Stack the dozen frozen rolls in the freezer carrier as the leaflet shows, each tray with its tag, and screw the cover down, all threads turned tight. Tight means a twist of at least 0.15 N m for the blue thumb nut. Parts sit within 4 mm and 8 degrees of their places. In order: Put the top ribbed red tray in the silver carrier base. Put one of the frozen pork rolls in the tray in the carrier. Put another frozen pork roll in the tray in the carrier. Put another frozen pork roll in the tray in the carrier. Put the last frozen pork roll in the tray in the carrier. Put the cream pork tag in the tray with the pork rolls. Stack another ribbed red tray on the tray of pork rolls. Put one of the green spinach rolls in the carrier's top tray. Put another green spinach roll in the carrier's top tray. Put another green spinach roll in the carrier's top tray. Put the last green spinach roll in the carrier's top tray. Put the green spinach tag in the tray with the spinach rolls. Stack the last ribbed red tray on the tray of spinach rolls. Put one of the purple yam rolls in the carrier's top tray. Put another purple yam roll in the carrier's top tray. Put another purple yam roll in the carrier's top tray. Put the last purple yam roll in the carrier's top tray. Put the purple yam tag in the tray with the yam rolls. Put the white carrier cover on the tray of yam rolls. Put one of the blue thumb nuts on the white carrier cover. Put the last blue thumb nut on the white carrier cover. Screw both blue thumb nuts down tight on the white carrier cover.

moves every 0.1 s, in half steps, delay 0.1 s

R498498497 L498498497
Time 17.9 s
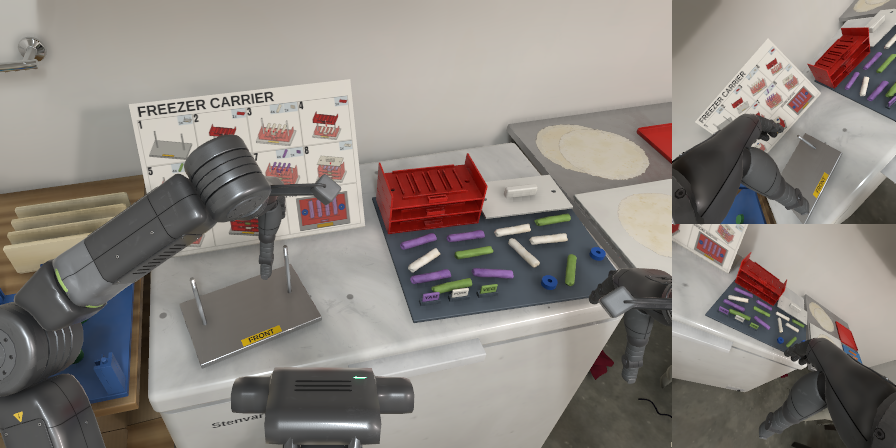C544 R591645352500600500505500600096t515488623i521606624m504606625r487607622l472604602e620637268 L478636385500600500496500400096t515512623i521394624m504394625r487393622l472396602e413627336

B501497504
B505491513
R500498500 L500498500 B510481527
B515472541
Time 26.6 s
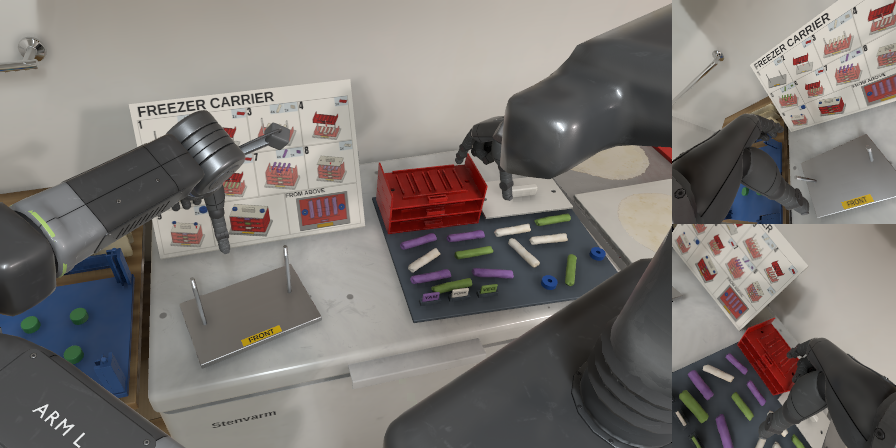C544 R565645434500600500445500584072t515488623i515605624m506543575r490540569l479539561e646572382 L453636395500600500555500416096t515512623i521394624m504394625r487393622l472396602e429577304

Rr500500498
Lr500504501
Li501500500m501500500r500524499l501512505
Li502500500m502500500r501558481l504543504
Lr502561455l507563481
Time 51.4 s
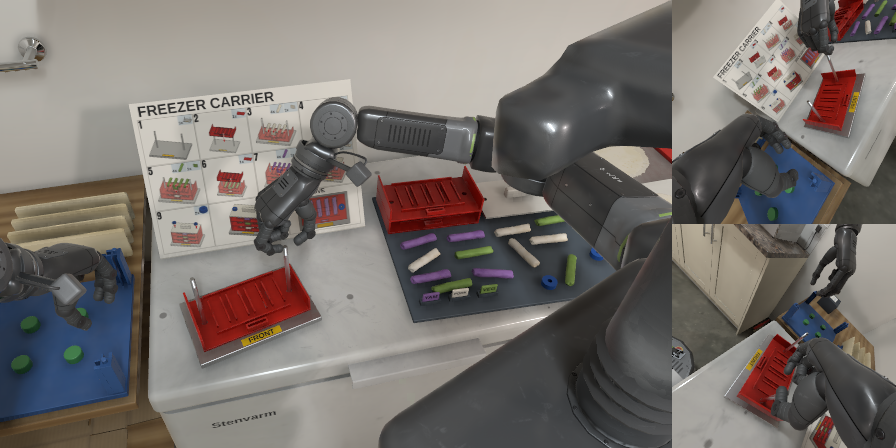C544 R482658402504600495413501451009t517530607i518565608m506543574r490540566l479539560e575615407 L417648364500600500476501403031t515476624i523430625m506430625r490460566l479461560e417594264

Rt501482516i497524517
Rt500469516i498533514
Rt500469509i500528506
Rt498475501
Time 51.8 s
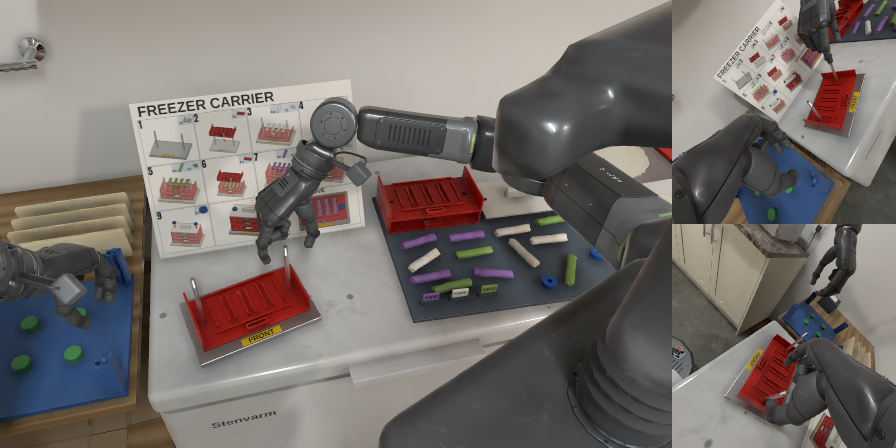C544 R482658402504600495413501451047t518507624i515594626m506544574r490540566l479539560e575615407 L417648364500600500476501403031t515476624i523430625m506430625r490460566l479461560e417594264

Rt497487498i500507498
hold
hold
Rt499499500
Rt500499500
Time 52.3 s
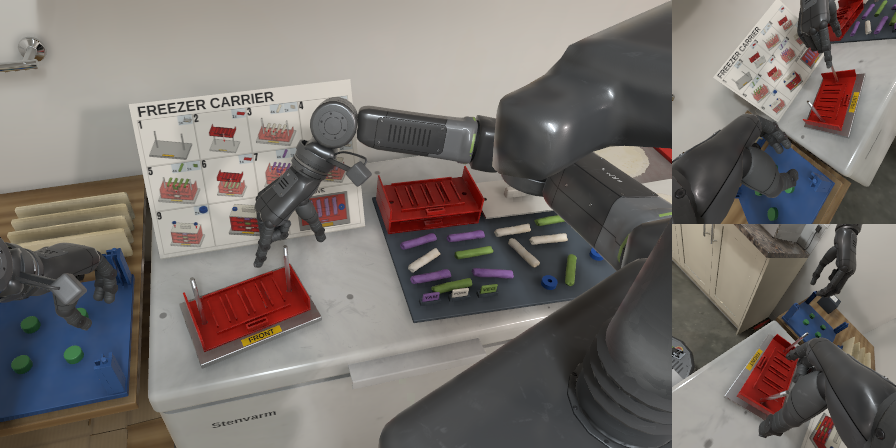C544 R482658402504600495413501451069t515489623i515602625m506544574r490540566l479539560e575615407 L417648364500600500476501403031t515476624i523430625m506430625r490460566l479461560e417594264

hold
hold
R522484504t500504501i500496501
R544474509501500502500t500509502i500490501
R578478515505500504500t500511501i500489500
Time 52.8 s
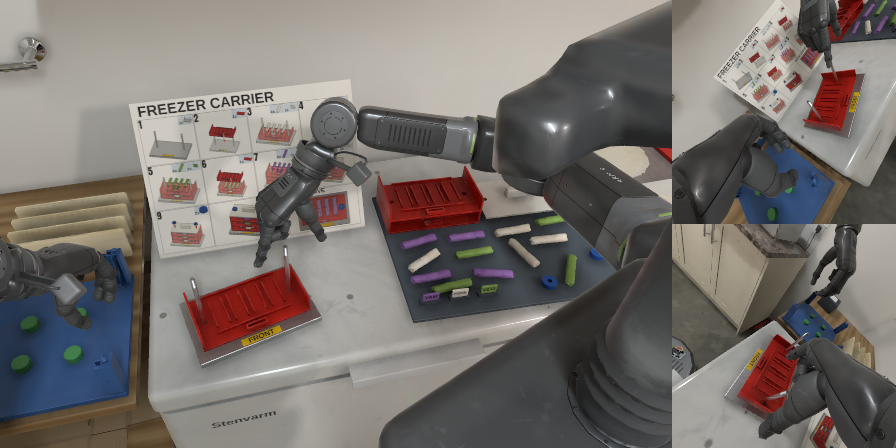C544 R483658402504600495413502451069t515488623i515602625m506544574r490540566l479539560e576614407 L417648364500600500476501403031t515476624i523430625m506430625r490460566l479461560e417594264

R602494519505502504500t500513500
R615508522507502503500t500511500i500492499e612502502
R617514523505502504500t499511500i500489500e614500494
R614518523505500504500t500512500i500487500
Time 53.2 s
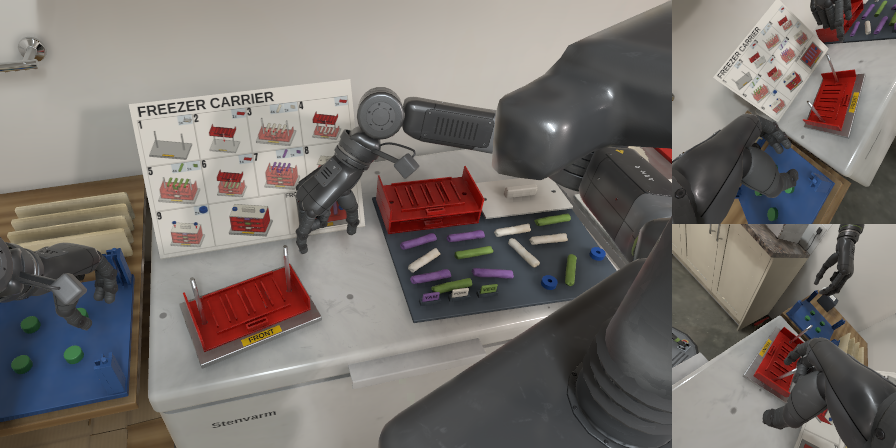C544 R500656406502600499412501452048t515503624i515589625m506544574r490540566l479539560e595614408 L418648364500600501476501403031t515476624i523430625m506430625r490460566l479461560e417594264

R611520522505500504500t500511500i500488500
R613520521507500503500t500510500i500488500
R613520521507500503500t500509500i500490500
R611520522507502503500t500509500i500495500
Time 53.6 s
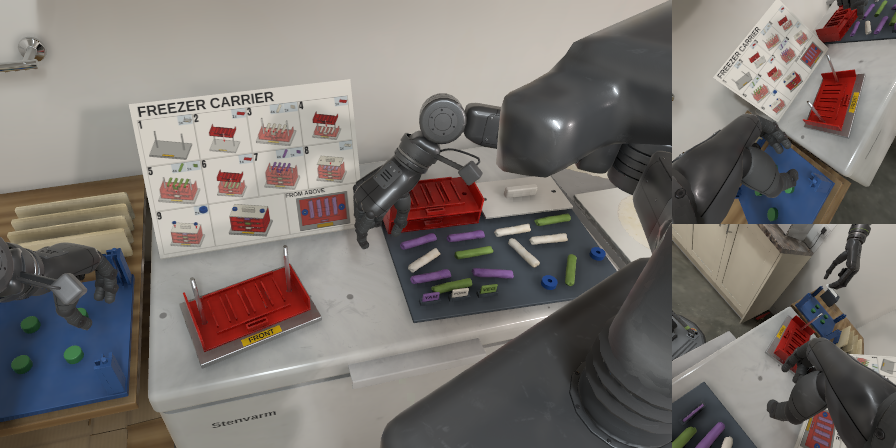C544 R522660411499600504412501452028t515516625i515574625m506544574r490540566l479539560e617615404 L418648364500600500476501403031t515476624i523430625m506430625r490460566l479461560e417594264

R611520522505502504500t500499500i500498500
R611520522505500504500t501504499i501493499m500500499r500500499l500500499
R611520522507500503500t500503500i500498500m500500501r500500501l500501500
R613520521507500503500t500505499i500497499m501500500r500501500l500501500
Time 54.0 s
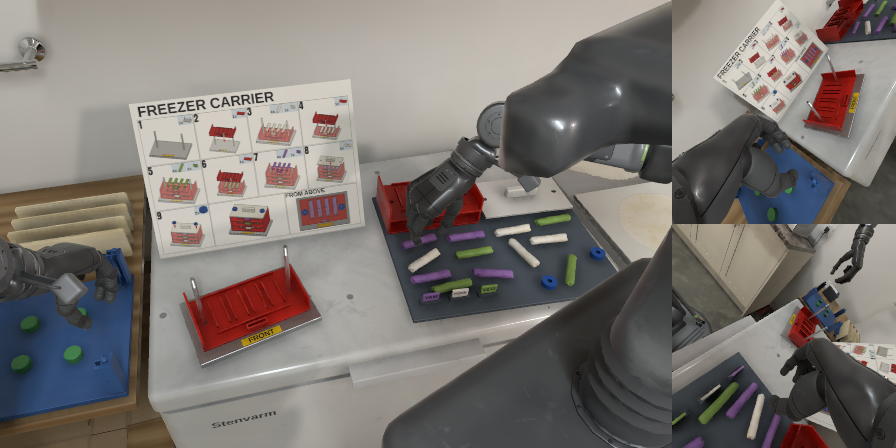C544 R544664416496600508412500453020t515521625i515568625m506543574r490540566l479539559e636613395 L418648364500600500476501403031t515476624i523430625m506430625r490460566l479461560e417594264

R613520521507502503500t500508499i500495499m500500498r500501499l500500499
R611520522507502503500t500499500i500501500m500501500r499500500l500499500
R611520522507502503500t500502500i500498500m499500500
R611520522505500504500t499498501i499504501m500500502r500500501
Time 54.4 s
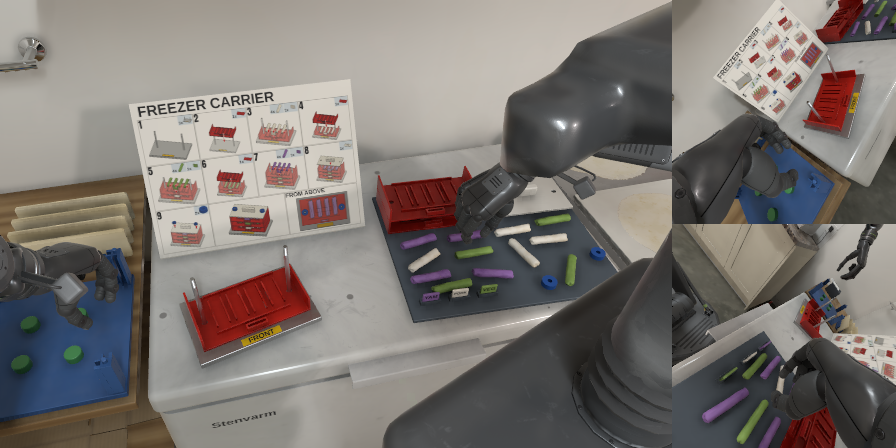C544 R566668420494599513411500454010t515528624i516563624m506544573r490541565l479539559e651607385 L418648364500600500476501403031t515476624i523430625m506430625r490460566l479461560e417594264

R610524520505500504500
R605528521507500503500t500499500
R600536520507502503500
R567546513
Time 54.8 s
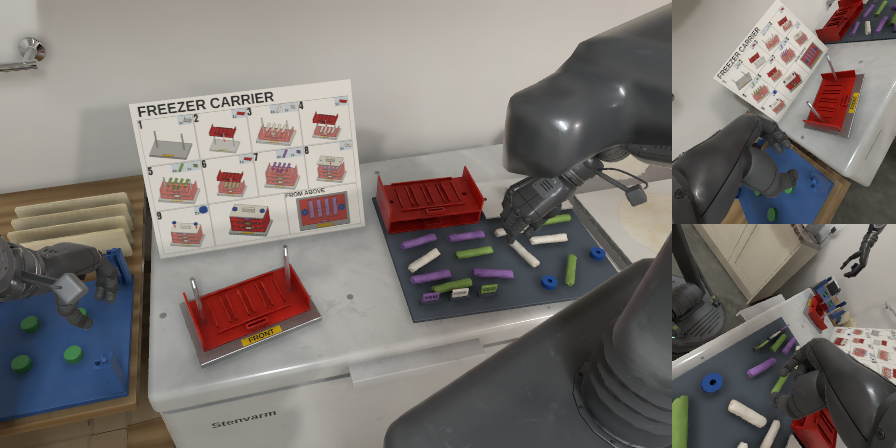C544 R588673425491598517411500454014t515526624i515567625m506543575r490540566l478539559e658600376 L418648364500600500476500403031t515476624i523430625m506430625r490460566l479461560e417594264

R532552505
R504536499
R500514500
hold
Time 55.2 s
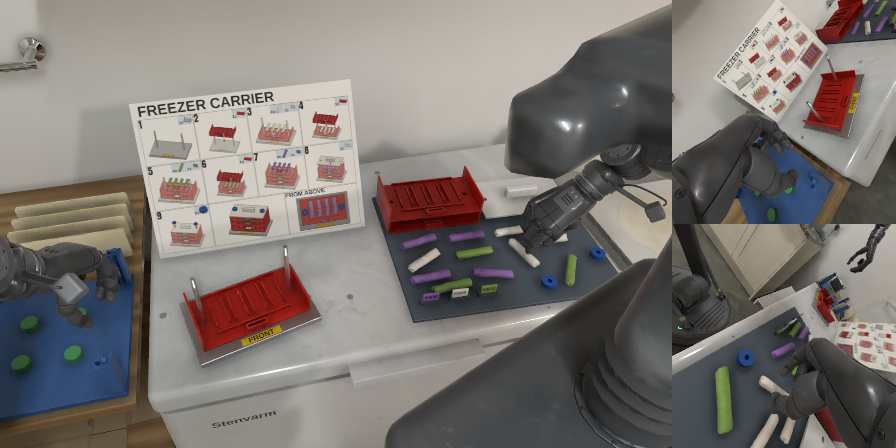C544 R597682427490598518411500455014t515526624i515567625m506543575r490540566l478539559e659600375 L418648364500600500476500403031t515476624i523430625m506430625r490460566l479461560e417594264

hold
hold
hold
R497498499
R494498499
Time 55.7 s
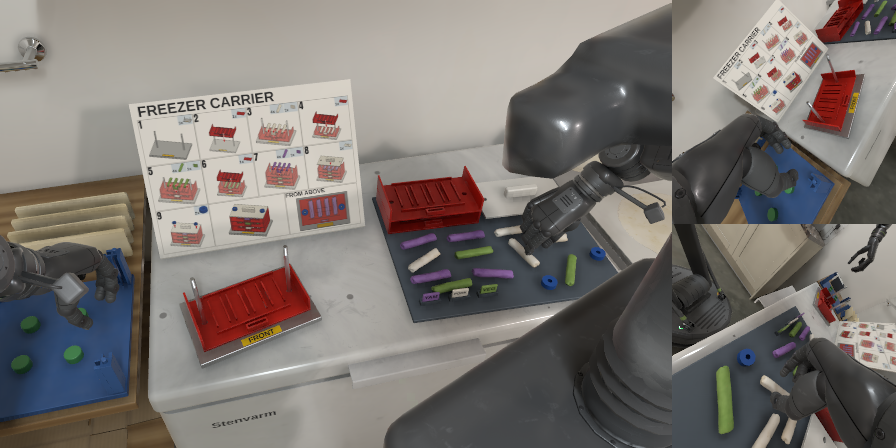C544 R597682427490598518411500455014t515526624i515567625m506543575r490540566l478539559e659600375 L418648364500600500476500403031t515476624i523430625m506430625r490460566l479461560e417594264

hold
hold
R499498498
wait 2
R499516496502498499500
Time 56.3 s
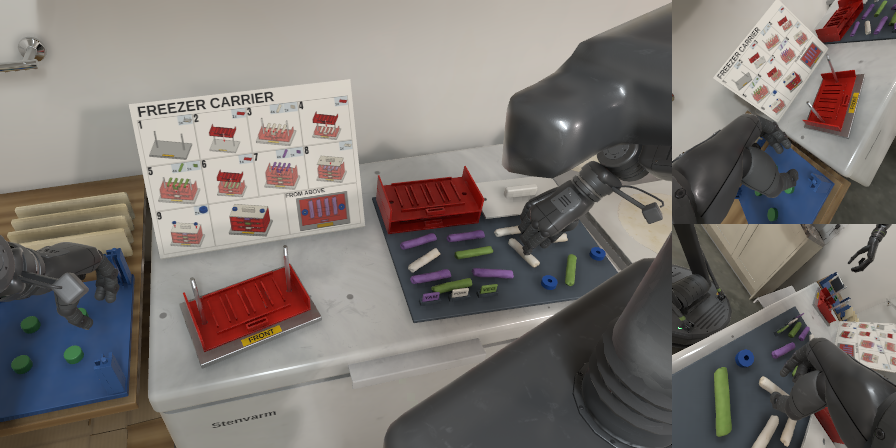C544 R596682427490598518411500455014t515526624i515567625m506543575r490540566l478539559e659600375 L418648364500600500476500403031t515476624i523430625m506430625r490460566l479461560e417594264

R501532494502496499500
R499538496500496500500
R499530498
R499520498
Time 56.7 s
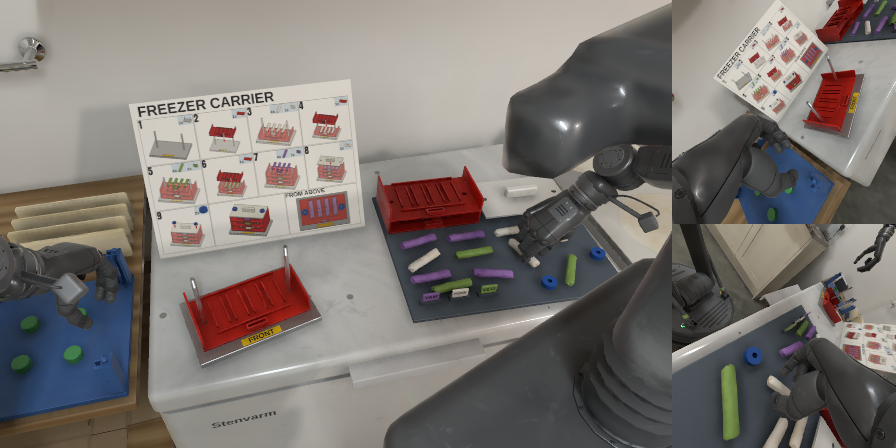C544 R596688426490598518412500453014t515526624i515567625m506543575r490540566l478539559e658602376 L418648364500600500476500403031t515476624i523430625m506430625r490460566l479461560e417594264

hold
hold
Rt500502500i500497500
Rt500504500i500495500
Rt500504500
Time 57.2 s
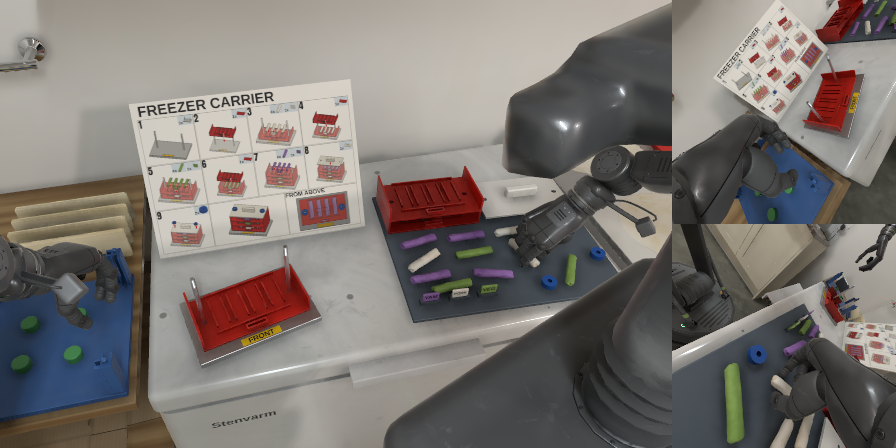C544 R596690426490598518412500453013t515527624i515566626m506543575r490540566l478539559e657603377 L418648364500600500476500403031t515476624i523430625m506430625r490460566l479461560e417594264

Rt500504500i501494500
Rt500503500i501495499
Rt500503500
Rt500501500i500498499
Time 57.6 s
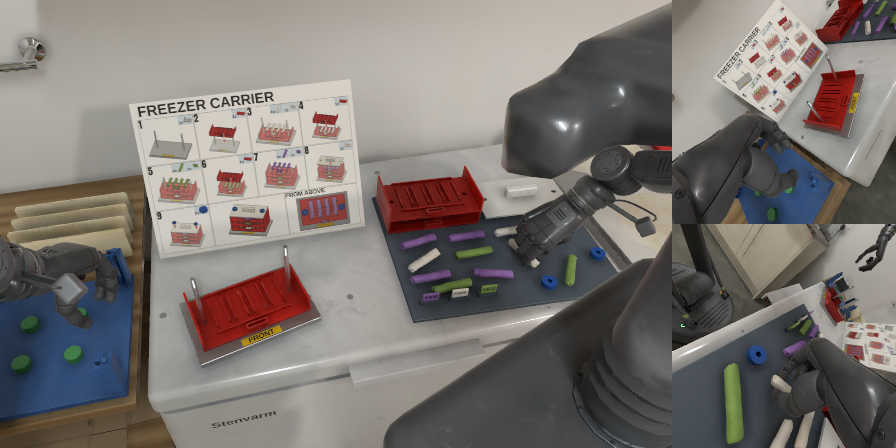C544 R596690426490598518412500453007t515531624i516562626m506543575r490540566l478539559e657603377 L418648364500600500476500403031t515476624i523430625m506430625r490460566l479461560e417594264

Rt500503499i500495499m500500499
Rt500507498i501491498m500500497r500500497l501501498
Rt501508497i502490497
Rt501508498m500500497r500500497l501501497
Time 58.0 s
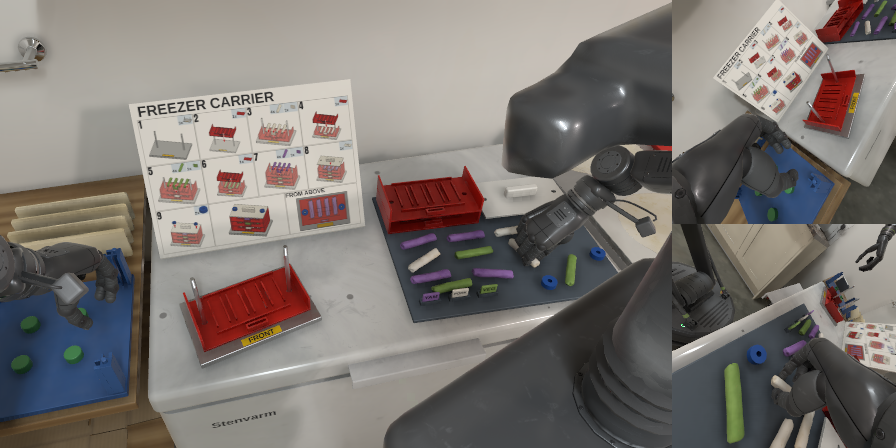C544 R596690426490598518412500453005t515532624i516560625m507544573r490540565l479539558e657603377 L418648364500600500476500403031t515476624i523430625m506430625r490460566l479461560e417594264

Rt501508498m500500497r500500497l501500497
Ri501492498m500500497r500500497
Rt501508498m500500497r500500497l500500498
Rm500500497r500500497l500500498
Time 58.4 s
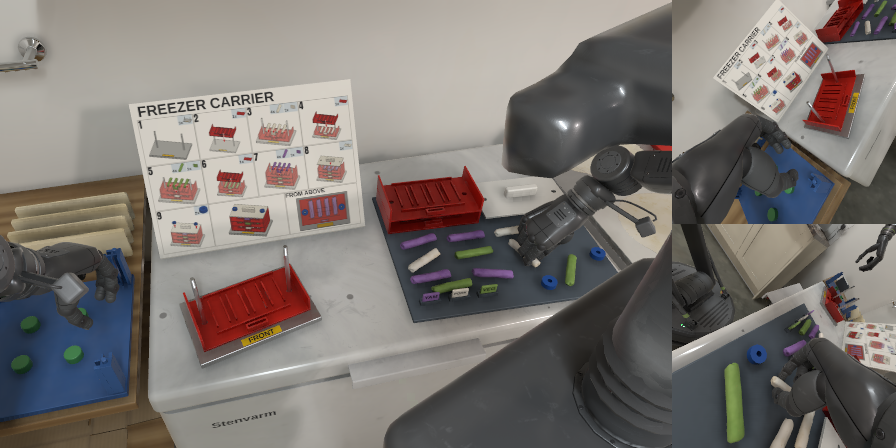C544 R596690426490598518412500453004t515532624i516558625m507544569r490540561l479539555e657603377 L418648364500600500476500403031t515476624i523430625m506430625r490460566l479461560e417594264

hold
Rt501508498m500500497r500501497l500501498
hold
R497482499i501493498m500500497l500501498
R496454498
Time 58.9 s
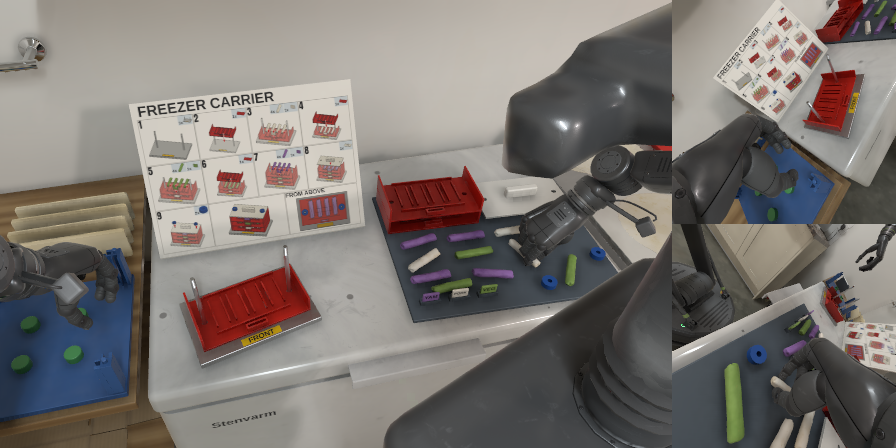C544 R596690426490598518412500453004t515532624i516558625m507544565r491541557l479541552e657603377 L418648364500600500476500403031t515476624i523430625m506430625r490460566l479461560e417594264

R474436493m500501498r499501499l500501499
R435438486
R401448477
R388458476
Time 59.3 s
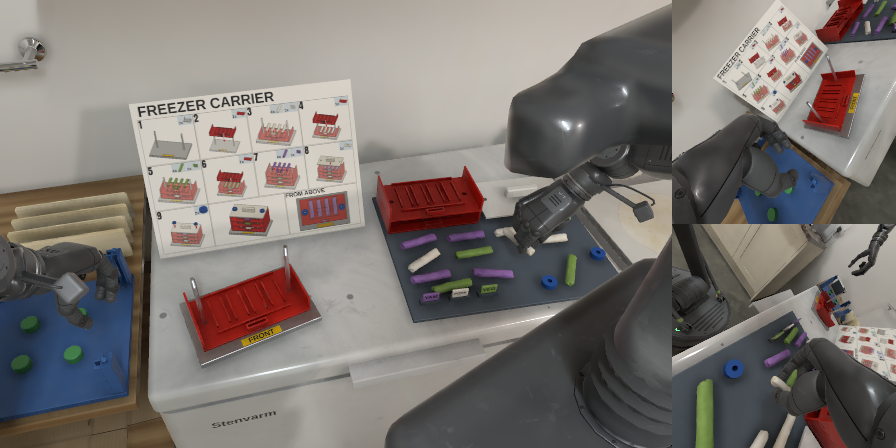C544 R588679424490598519412500453004t515533624i516559625m507545563r490542556l478541551e658601376 L418647364500600500476500403031t515476624i523430625m506430625r490460566l479461560e417594264

R385462476500502500500
R385466476e465524541
R385466476
R384466474
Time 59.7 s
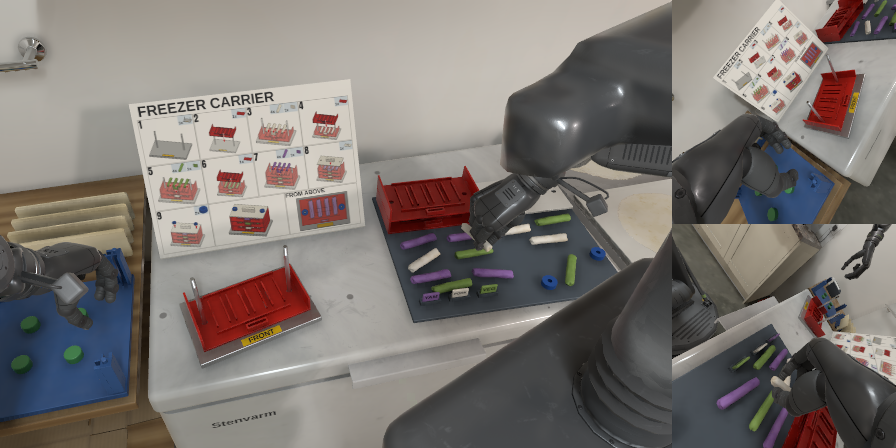C544 R566672420491598518412501453004t515533624i516559625m507545563r490542556l478542551e653606382 L418648364500600500476500403031t515476624i523430625m506430625r490460566l479461560e417594264

R387468472
R387468475
R387468475
R387466475e416516551
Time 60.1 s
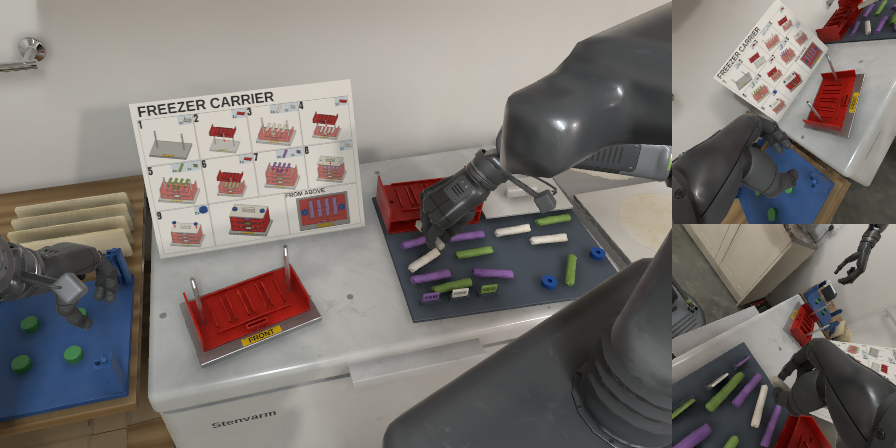C544 R543666415491598518412501453004t515533624i516559625m507545563r490542556l478542551e641611392 L418648364500600500476500403031t515476624i523430625m506430625r490460566l479461560e417594264

R387466475501502502500e414508548
R388468473
R388468473
R388466473
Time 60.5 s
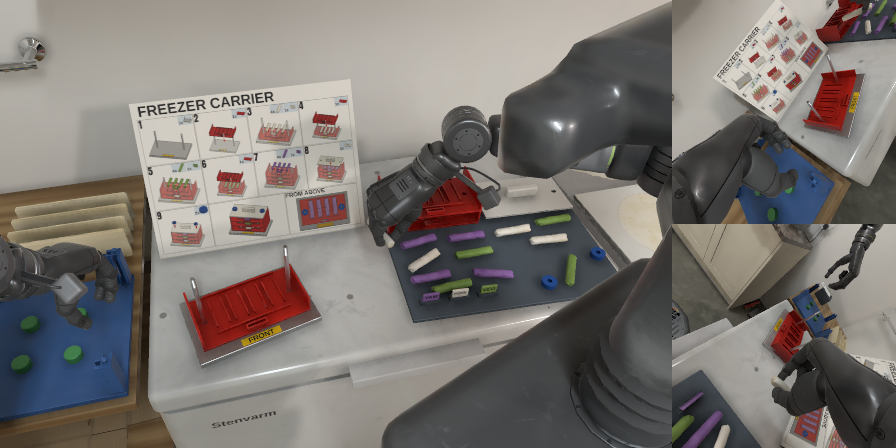C544 R520660410491598519411500454004t515533624i516559625m507545563r490542556l478542551e623614402 L418648364500600500476500403031t515476624i523430625m506430625r490460566l479461560e417594264

R388466473
R387468475
R387476475e386490513
R386484473e384488506
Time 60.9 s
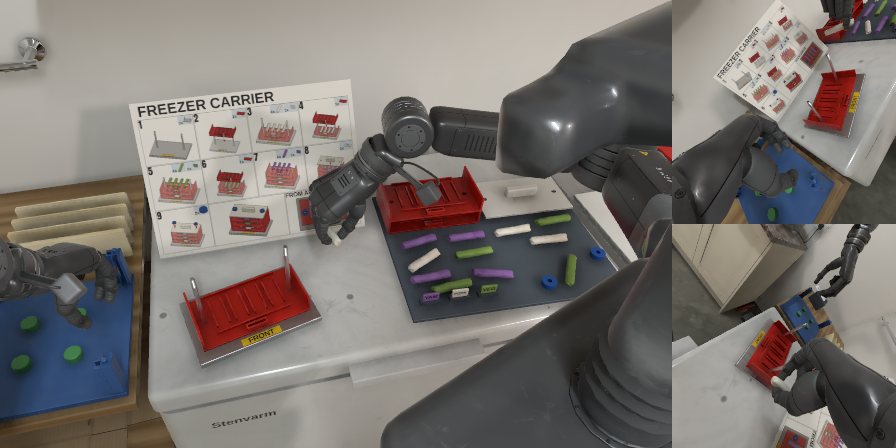C544 R497654405491598518411500454004t515533624i516559625m507545563r490542556l478542551e602615408 L418648364500600500476500403031t515476624i523430625m506430625r490460566l479461560e417594264

R394508475501502502500
R408542477
R438576486
R471602493
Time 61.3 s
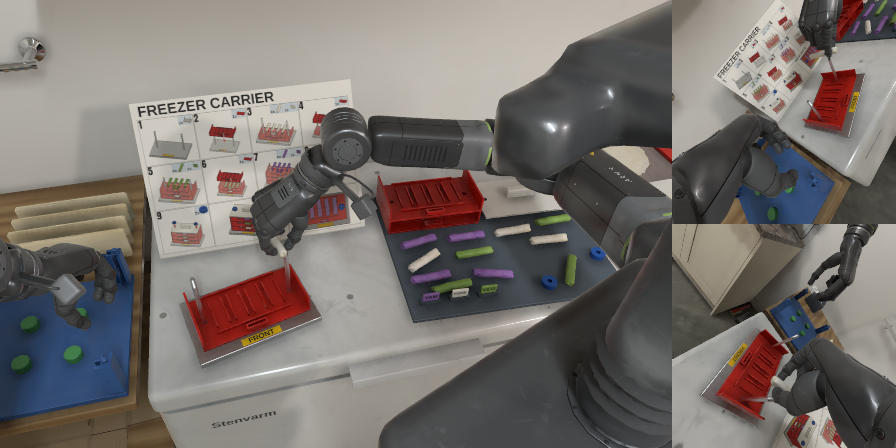C544 R476658401491598519411501455004t515533624i516559625m507545563r490542556l478542551e580615407 L417648364500600500476501403031t515476624i523430625m506430625r490460566l479461560e417594264

R494610499
R506604501e500548486
R506582501
R504558499
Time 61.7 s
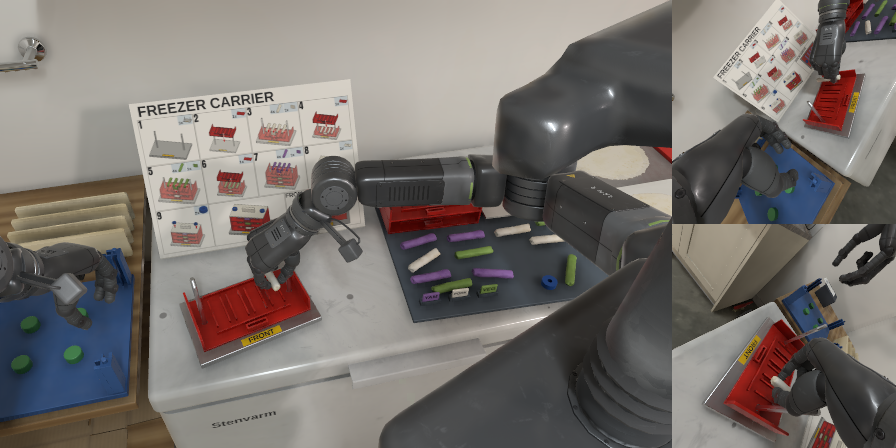C544 R474679401491598519411500455004t515533624i516559625m507545563r490542556l478542551e576625404 L418648364500600500476500403031t515476624i523430625m506430625r490460566l479461560e417594264

R502534499
R502514499
hold
hold
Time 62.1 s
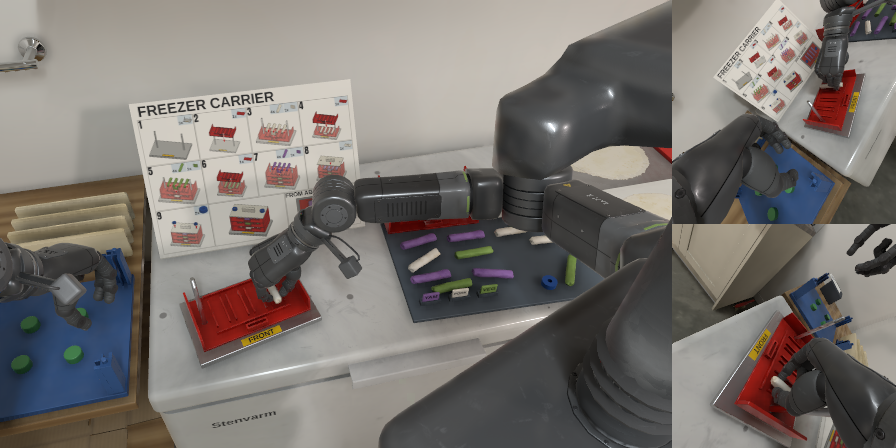C544 R474686400491598519411500455004t515533624i516559625m507545563r490542556l478542551e576629403 L417648364500600500476501403031t515476624i523430625m506430625r490460566l479461560e417594264

hold
Rt502508498r500501499
hold
R504498499
R507498500
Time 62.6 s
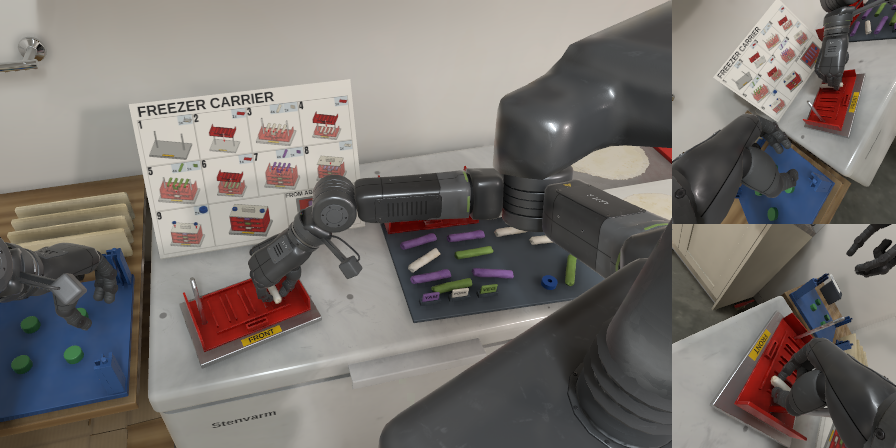C544 R474685400491598519411500455004t516533624i516559625m507545563r490543556l478542551e576629403 L417648364500600500476501403031t515476624i523430625m506430625r490460566l479461560e417594264

hold
hold
hold
R502500499
R501502497500498500500t501506498i501494498
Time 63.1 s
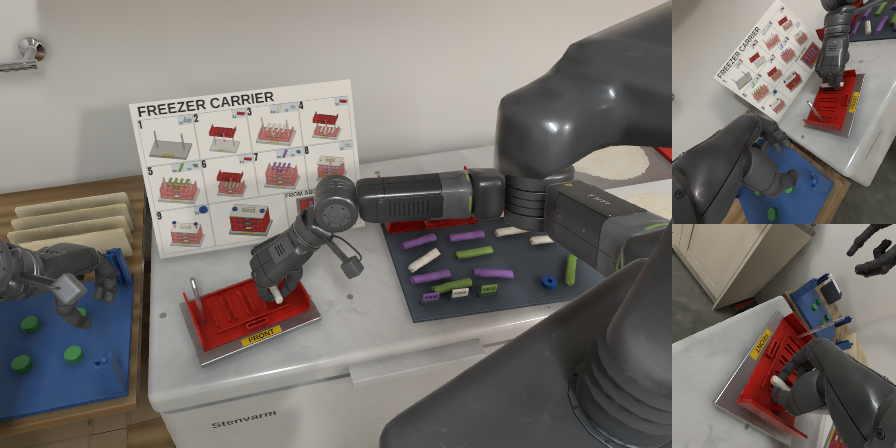C544 R475686400491598519411500455004t516533624i516559625m507545563r490543556l478542551e577629403 L417648364500600500476501403031t515476624i523430625m506430625r490460566l479461560e417594264

R501502497t500502499i500498499
Rt500499500i500501500
Rt500499500i500501500
Rt500498500i500502500
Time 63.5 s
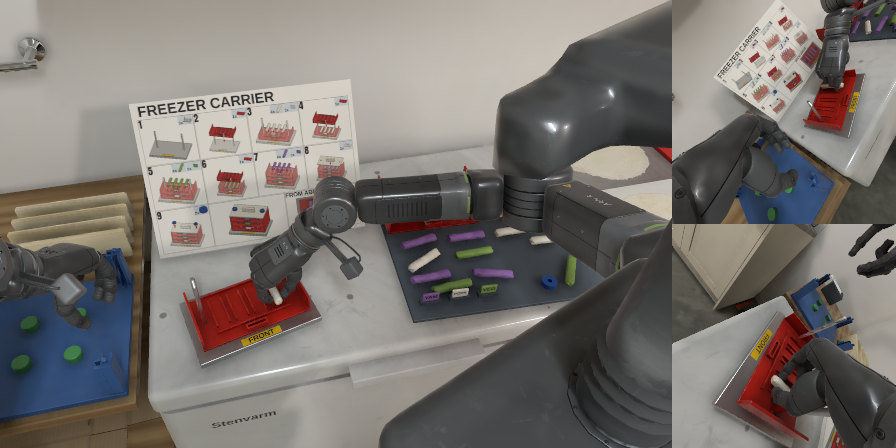C544 R474686400491598519411500454005t516532624i516560625m507545563r490543556l478542551e576629402 L417648364500600500476501403031t515476624i523430625m506430625r490460566l479461560e417594264

Rt500498500i500502500
Rt500496500i499503500
Rt500497500
Rt500499500i500504500m500498503r500500503l500499501
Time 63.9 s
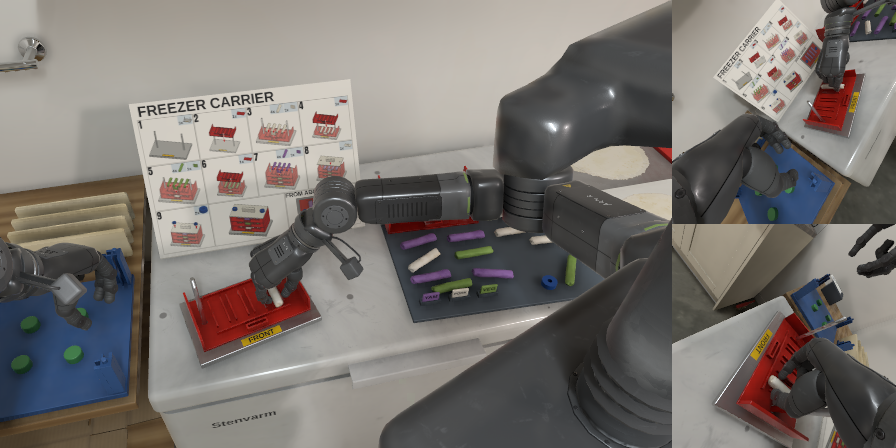C544 R474686400491598519411500454009t516529624i516562626m507545563r490543556l478542551e576629402 L417648364500600500476501403031t515476624i523430625m506430625r490460566l479461560e417594264

Rt499500500i500503500m500498504r500499503l501497503
Rt499499500i500504500m500498504r500499503l501498505
R502496499i499504500m500500506r500497504
R502488499i499504500r500498504l500500503
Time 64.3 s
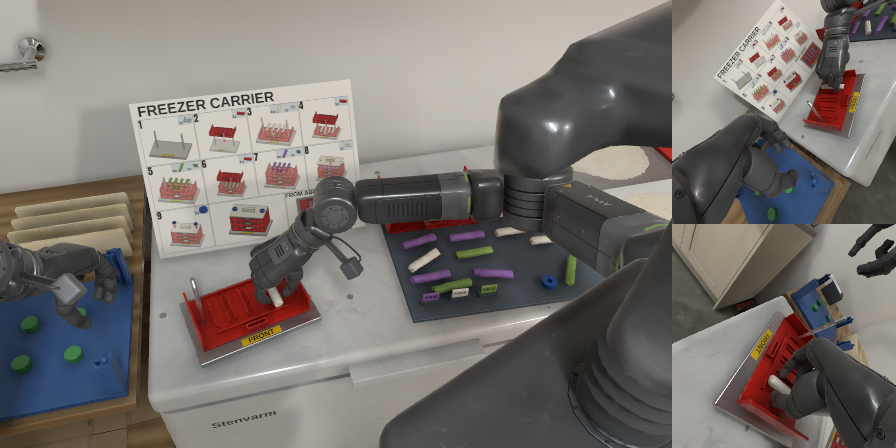C544 R474686400490598519411500454011t516528624i516565625m507543567r490542559l479539554e576629403 L417648364500600500476501403031t515476624i523430625m506430625r490460566l479461560e417594264

R502464499m500500504r500498504
R503438501r500500502l500500502
R507410503500502500500i500499500m499500502r500500502
R514398503500506500500r500500502l500500502
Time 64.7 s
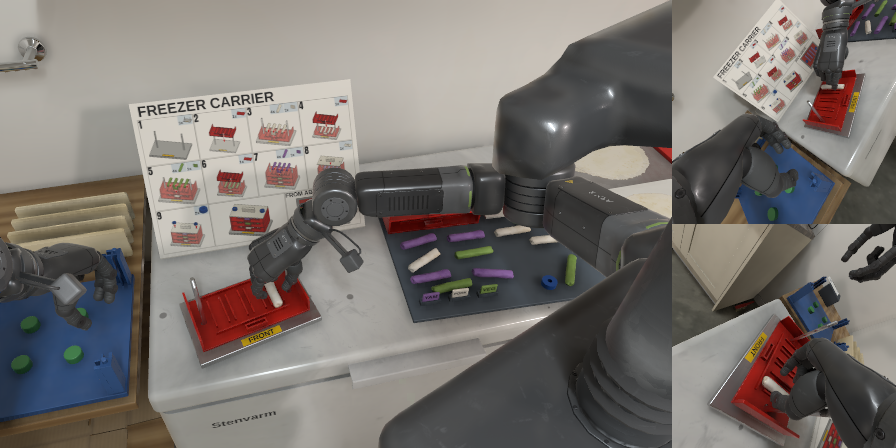C544 R474680400490598519411500454014t515527624i515569625m507543572r490539563l478539557e577627404 L417648364500600500476501403031t515476624i523430625m506430625r490460566l479461560e417594264

R534412511500518500500r500500502e532452519
R553440518500530500500m500501502e553462518
R567474525499538498500r500501501l501500501
R569492524498538501500
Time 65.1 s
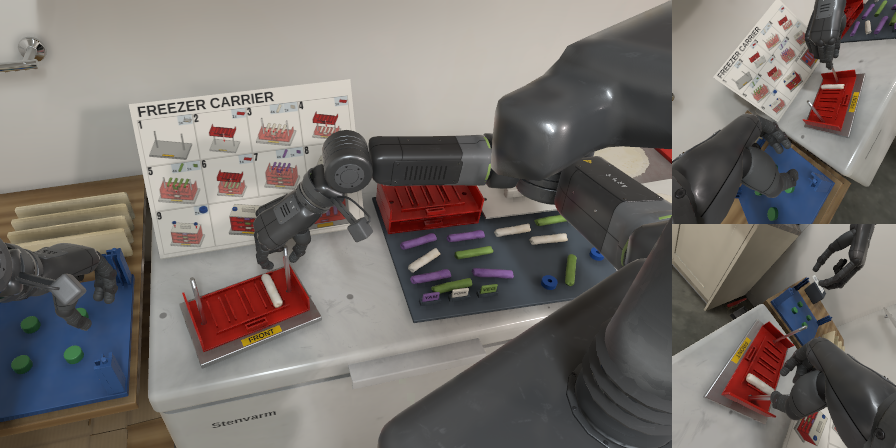C544 R480664402493598520407500464014t515527624i515568625m506543573r490540565l478539559e583618407 L417648364500600500476501403031t515476624i523430625m506430625r490460566l479461560e417594264

R570504525500538500500
R569510524500540500500
R567512525500540500500
R569514524500538500500
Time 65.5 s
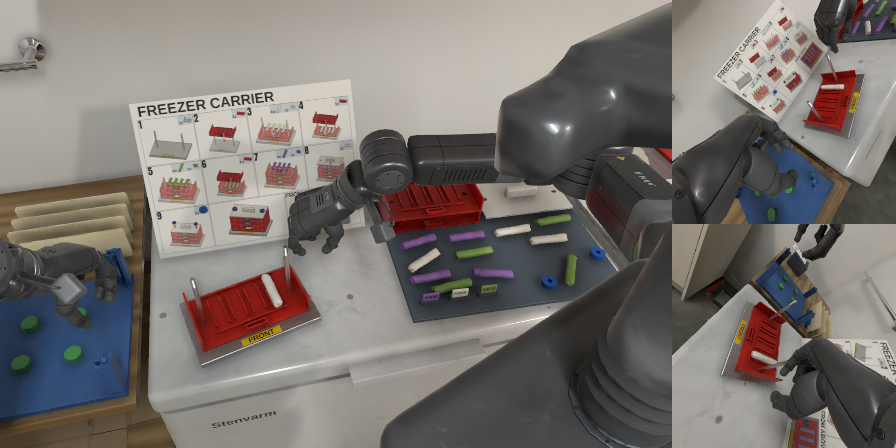C544 R493664407498598521400500490014t515527624i515568625m506543574r490540566l479539560e596618408 L418648364500600501476501403031t515476624i523430625m506430625r490460566l479461560e417594264

R570512525500538500500
R569512524499540498500
R567512525500540500500
R567512525500538500500e547498488
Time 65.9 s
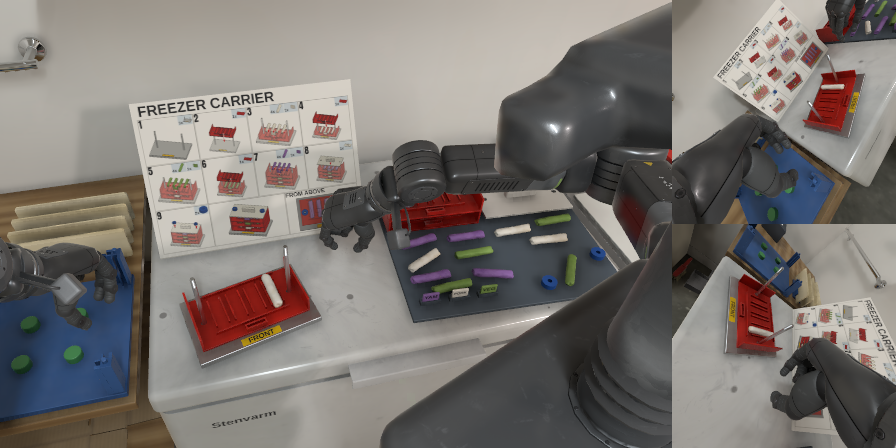C544 R507667412503598520402500518014t515527624i515568625m506543574r490540566l479539560e608619406 L418648364500600500476501403031t515476624i523430625m506430625r490460566l479461560e417594264

R567512525500538500500e547496488
R569512524499538498500
R569514524499538498500
R568512527502540499500
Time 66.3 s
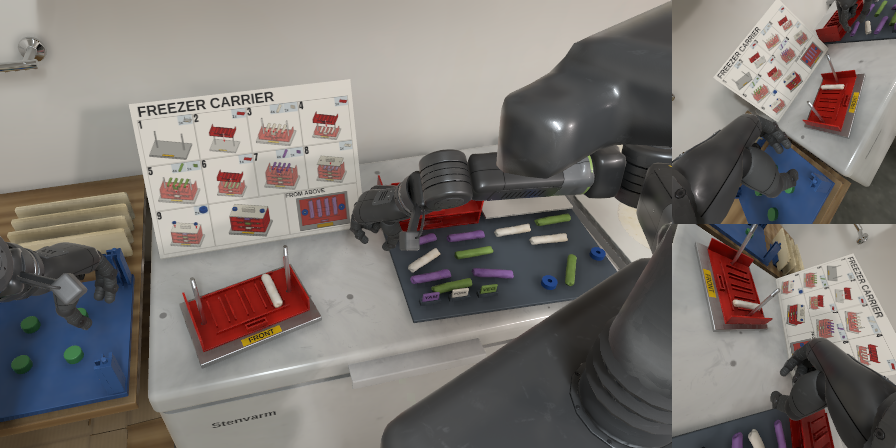C544 R520670417509598518410500543014t515527624i515568625m506543574r490540566l479539560e617619403 L418648364500600500476500403031t515476624i523430625m506430625r490460566l479461560e417594264

R567514525502540499500
R567516525500540500500
R569520524500538500500
R564528524500536500500
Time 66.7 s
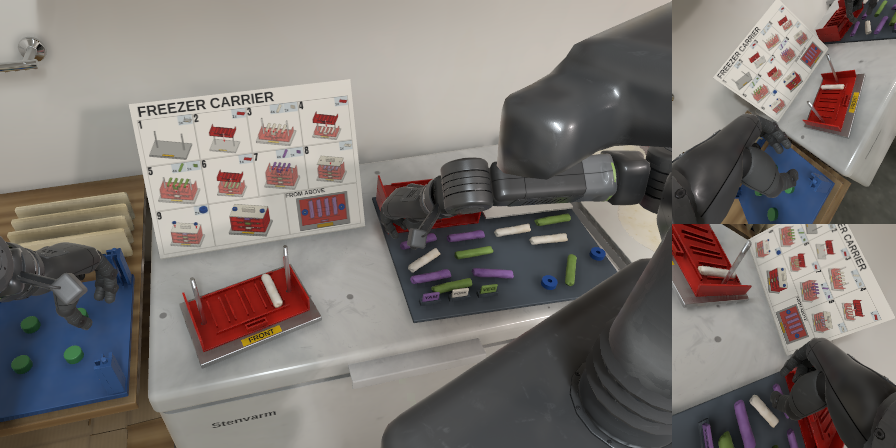C544 R534672423513598516425500566014t515527624i515568625m506543574r490540566l479539560e625620400 L418648364500600500476500403031t515476624i523430625m506430625r490460566l479461560e417594264

R544542516500526500500
R523550506
R506536498
R500514500502500499500
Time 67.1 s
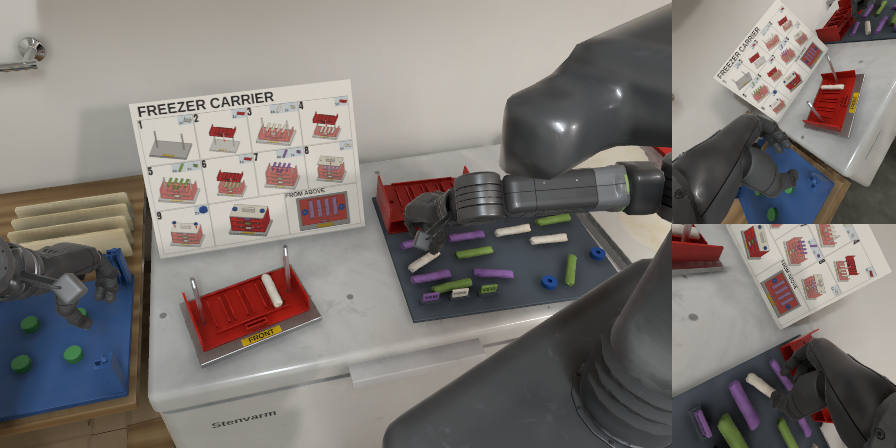C544 R543680426516598513438500578014t515527624i515568625m506543574r490540566l479539560e629622397 L418648364500600500476500403031t515476624i523430625m506430625r490460566l479461560e417594264

R500500500
hold
hold
R501514497500498500500e497498502
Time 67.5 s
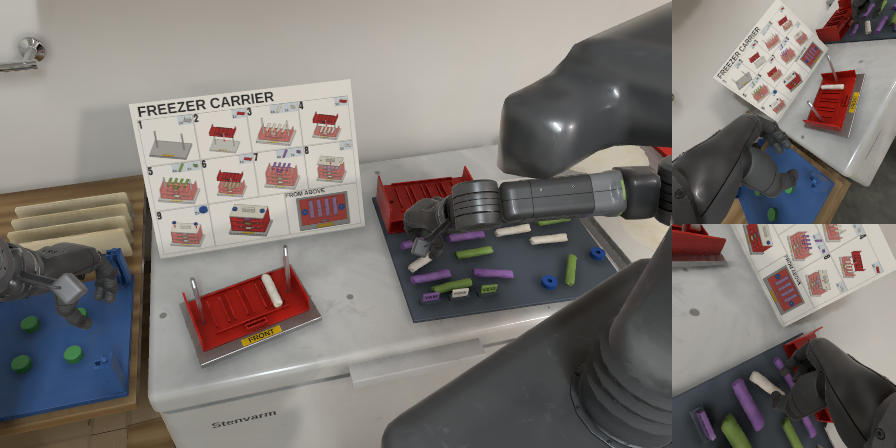C544 R543682426516598513438500578014t515527624i515568625m506543574r490540566l479539560e629623397 L418648364500600500476500403031t515476624i523430625m506430625r490460566l479461560e417594264

R501530497
R501538497
R501534497
hold
